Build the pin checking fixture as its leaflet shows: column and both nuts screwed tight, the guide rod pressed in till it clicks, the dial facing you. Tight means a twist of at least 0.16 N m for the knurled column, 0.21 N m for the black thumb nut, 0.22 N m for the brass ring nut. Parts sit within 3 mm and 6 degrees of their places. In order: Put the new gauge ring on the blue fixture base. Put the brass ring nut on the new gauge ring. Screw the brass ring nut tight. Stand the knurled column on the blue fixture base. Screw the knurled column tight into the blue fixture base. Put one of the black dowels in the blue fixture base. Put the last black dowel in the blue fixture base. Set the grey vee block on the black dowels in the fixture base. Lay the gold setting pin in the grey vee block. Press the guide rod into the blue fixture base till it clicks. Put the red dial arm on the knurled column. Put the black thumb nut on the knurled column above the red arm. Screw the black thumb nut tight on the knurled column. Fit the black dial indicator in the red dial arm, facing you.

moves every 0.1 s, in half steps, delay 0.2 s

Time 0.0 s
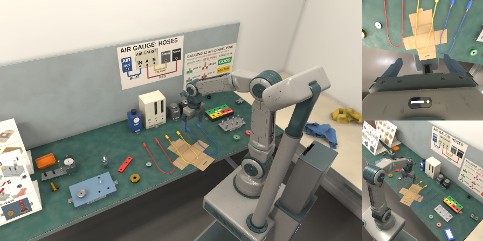C539 R521718510500600500572500569110e581622457

hold
R500494500
R500482500e500482500
R500466500e500464500
R500450500e500452500
R500444500e504452498
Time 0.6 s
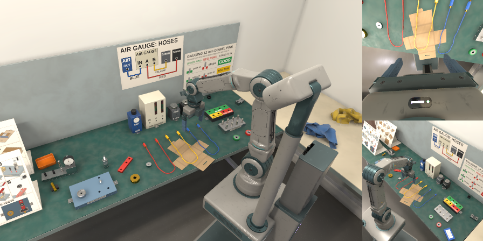C539 R520714510499600500572500569110e581619457

R500446500e502454497
R500454500e500456500
R500458500e500456500
R502462501e499456502
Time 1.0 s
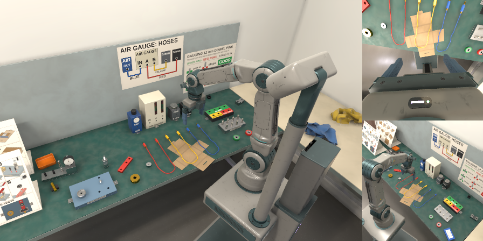C539 R520703510499600500572500569110e582609457

R500472500e495460504
hold
hold
hold
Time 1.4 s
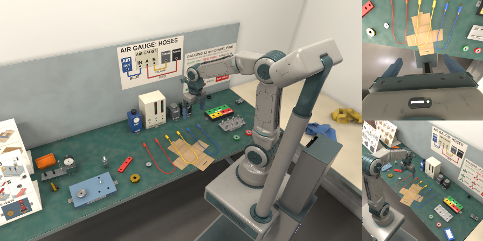C539 R520697510499600500572500569110e581602457

hold
hold
R480514494
R458532487
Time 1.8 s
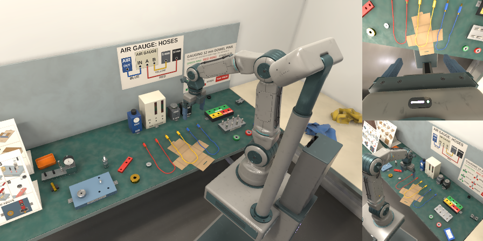C539 R520698510500600500572500569110e581602457

R440554482
R434568480500500500460
R431578478500500500460
R431580478500500500460
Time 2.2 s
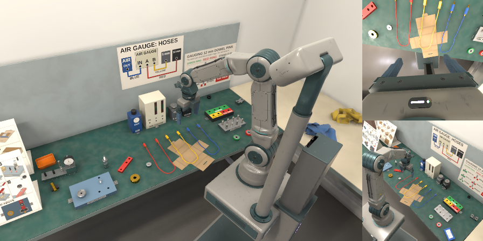C539 R512705507500600500572500569108e576603461

R431578478500502500473
R429576477
R429576477
R429576477
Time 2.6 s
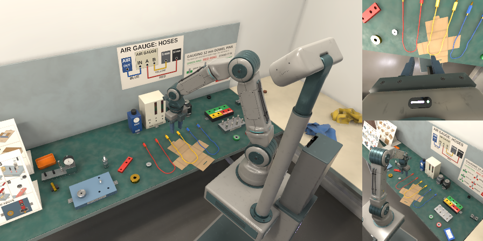C539 R496723502500600500573500569043e557610470

R427574476
R426574477
R426574477
R429574477
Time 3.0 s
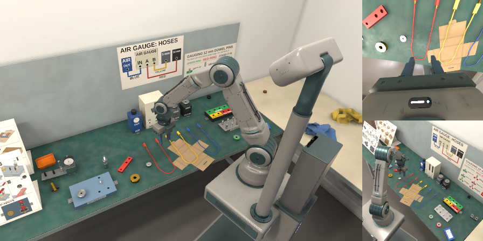C539 R483737497501600500573500568043e544617473

R431576478
R437578480
R456572487
R474560492
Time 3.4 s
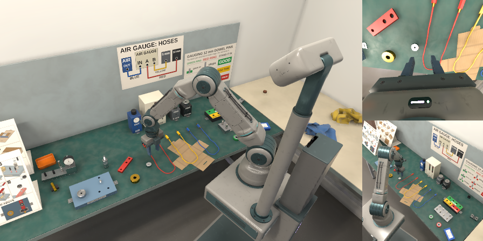C539 R467755492501600500573500569043e525633474

R491534496
hold
hold
hold
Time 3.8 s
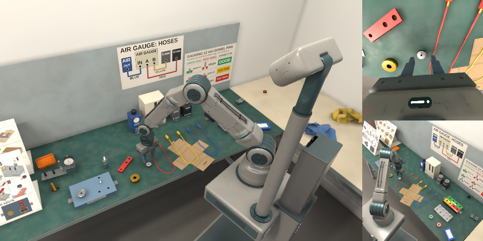C539 R463763491500600500573500569043e520639475

hold
R500500500
R498512499
R498532496
R499546494
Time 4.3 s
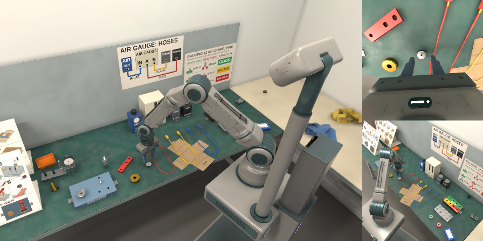C539 R463763491500600500573500569043e520639475

R498548496
R498534499502502501500
R500516500
hold
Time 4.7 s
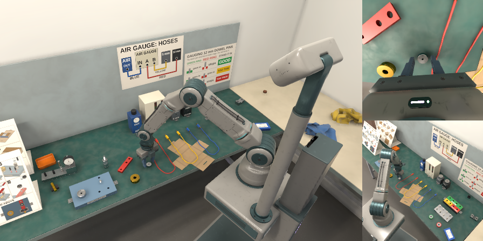C539 R463772490500600500573500568043e516645475

hold
R500500500500500500477
R500500500
hold
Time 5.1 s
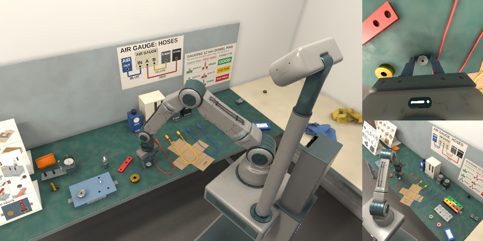C539 R463773490500600500573500568043e516645475

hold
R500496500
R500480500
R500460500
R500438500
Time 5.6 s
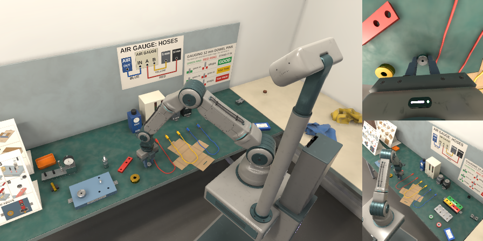C539 R463772490500600500573500568028e516645475

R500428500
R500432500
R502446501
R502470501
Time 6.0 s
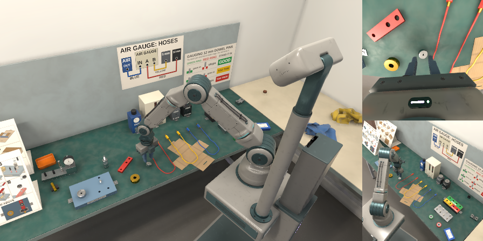C539 R463758490500600501573500568029e522636473

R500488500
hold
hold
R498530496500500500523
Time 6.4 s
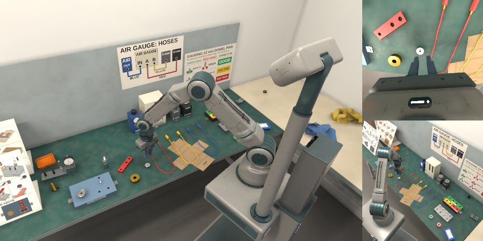C539 R463754490500600500573500568020e524634473

R493558493
R491572492498500499500
R492564494
R497554498
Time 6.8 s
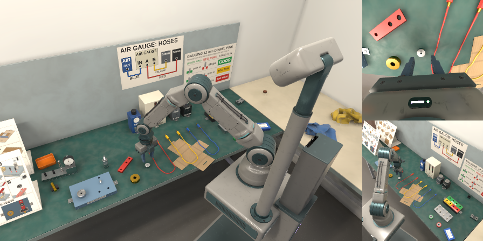C539 R462763489500600500573500568043e519639473

R500544500
R500526500
hold
hold
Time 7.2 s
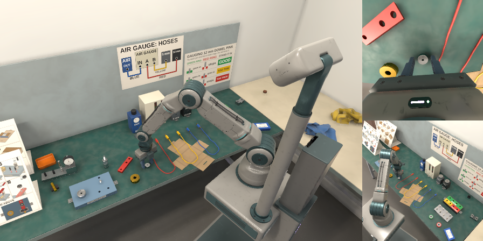C539 R461772489500600500573500568043e515645474

R500498500500500500477
R500500500
hold
hold
